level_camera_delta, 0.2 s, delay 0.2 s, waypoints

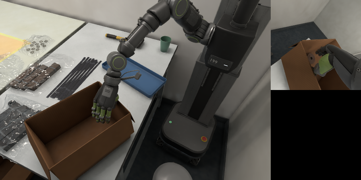R -88 617 417, -3 100 3, -35 2 -94, 59, tips 16 21 113, 25 92 111, 6 100 114, -12 105 108, -30 100 89. Camera 797, 2 75 66, 100 -2 0

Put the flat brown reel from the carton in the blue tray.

R522499518498501501525t501456493i500511497m500506499r500500500l500500500
